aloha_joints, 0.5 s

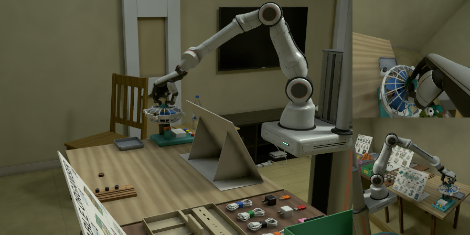R joints 37 18 107 -13 18 6, 593 -381 199, 5 -4 -100, 76 -64 6, 4, tips 24 49 150, 26 85 153, 9 62 95, -14 58 84, -31 57 76. Torso joints 584. Base. Camera 1097 1403 631, -29 -92 -26, -95 31 -1
[0.639, 0.307, 1.860, -0.231, 0.312, 0.113, 0.03, 0.024, 0.049, 0.150, 0.026, 0.085, 0.153, 0.009, 0.062, 0.095, -0.014, 0.058, 0.084, -0.031, 0.057, 0.076, 0.584, 0.000, 0.000, 0.000]

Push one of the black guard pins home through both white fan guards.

[0.639, 0.326, 1.874, -0.251, 0.283, 0.148, 0.09, 0.024, 0.042, 0.154, 0.025, 0.090, 0.156, 0.008, 0.062, 0.102, -0.014, 0.057, 0.090, -0.030, 0.056, 0.082, 0.583, 0.000, 0.000, 0.000]
